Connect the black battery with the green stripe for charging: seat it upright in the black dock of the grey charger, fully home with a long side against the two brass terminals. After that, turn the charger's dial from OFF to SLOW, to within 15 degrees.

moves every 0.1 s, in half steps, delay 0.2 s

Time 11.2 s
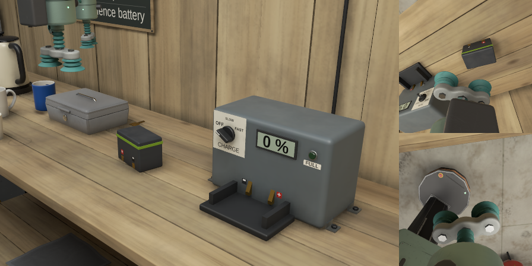C520 R451533408501600501581500442040e402475352 L436544513502600500496500600040e390467454

hold
L500508500503514497500
L501520502508534492500
L503534503516556488500
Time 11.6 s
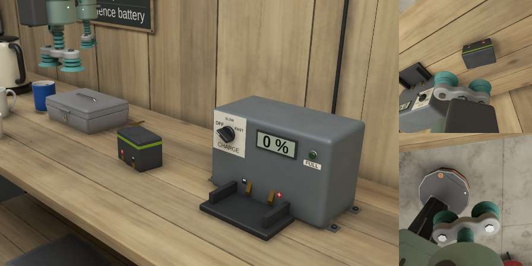C520 R451533408501600501581500442040e402475352 L436545513503600500500500600040e390468454

L503548503523578486500
L503556505531590486500
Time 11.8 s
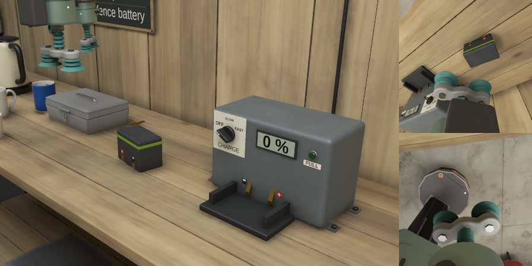C520 R451533409501600501581500442040e402475352 L436549513508600505519494598040e393469450

L505560505537594488500e544530461
L505560505542596491500e546532469
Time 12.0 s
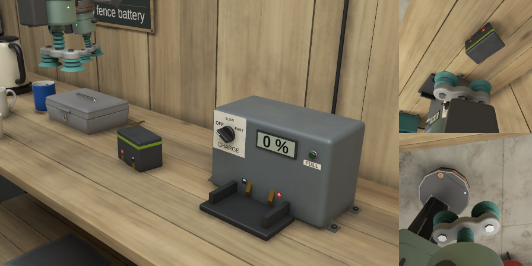C520 R451533408501600501581500442040e402475352 L436555514517598511549482585040e397471446

L505560505545594494500
L505560505550592500500
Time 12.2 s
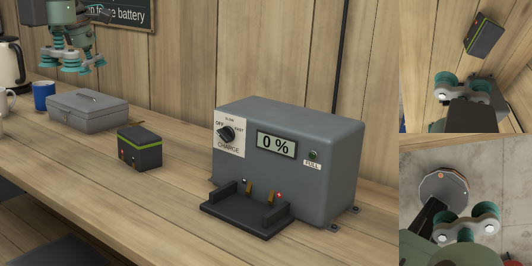C520 R451533408501600501581500442040e402475352 L437561515526595518575468559040e402475443

L505560505556590501500
L505560505559588504500
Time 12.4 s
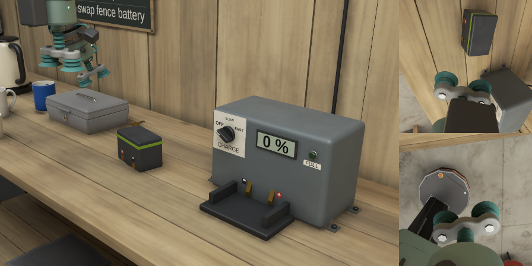C520 R451533408501600501581500442040e402475352 L438568515534591525589460524040e406478442

L505560505562584507500e548540516
L505560505564578510500e550546520
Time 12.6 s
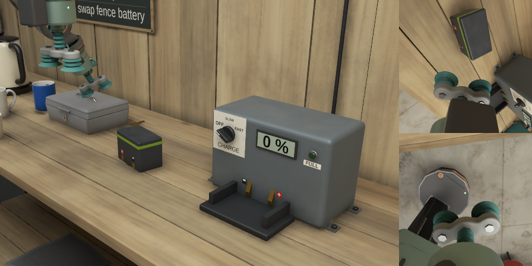C520 R451533408501600501581500442040e402475352 L438576516544583533589462476040e411481442

L505558505565574512500e550548531
L503548505559560512500
